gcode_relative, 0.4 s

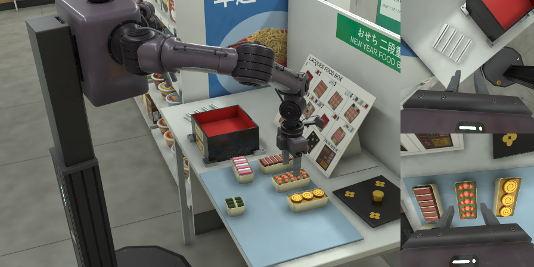R 476 -343 84, 0 0 -100, -18 -98 0, 62. L 374 289 177, 19 -27 -95, -82 -57 0, 31. Base. Camera -360 -1399 980, 39 78 -50, 88 -48 -6

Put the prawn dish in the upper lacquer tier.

T1 G91 G1 X1.8 Y0.1 Z-13.6 A0.0 B0.1 C-0.5 S61.9
